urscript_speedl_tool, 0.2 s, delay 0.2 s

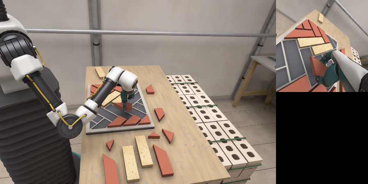R -24 634 788, 2 99 -12, -5 12 99, 43, tips 15 17 124, 23 75 125, 6 76 125, -10 43 56, -22 42 51. Base. Camera 1616, 5 57 82, 100 -8 0

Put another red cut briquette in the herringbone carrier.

speedl(in_tool([0.105, -0.053, 0.008, 0.01, -0.11, -0.75]), a=5)
rq_move(178)
set_thumb([0.000, 0.000, 0.000])
set_index([0.000, 0.000, 0.000])
set_middle([0.000, 0.000, 0.000])
set_ring([0.000, 0.000, 0.000])
set_little([0.000, 0.000, 0.000])
set_base([0.000, 0.000, 0.00])
